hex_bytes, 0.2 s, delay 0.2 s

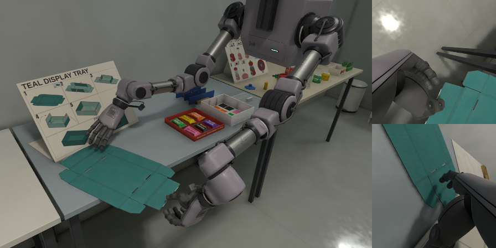R -288 594 916, -37 92 14, -22 6 -97, 96, tips 15 -38 107, 29 132 105, 5 133 105, -19 133 102, -45 125 82. L -15 600 569, -68 33 66, 1 -89 46, 27, tips 15 -27 124, 22 -69 125, 5 -68 125, -13 -67 121, -32 -67 110. Base. Camera 1378, 3 49 87, 100 -6 0

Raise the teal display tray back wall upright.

8008008008008008000008008008008008008008008008008008008008008008008118B983E7F26EF9665B78008637FC8097AF8008007AE8007F779B8017EC793802800800800
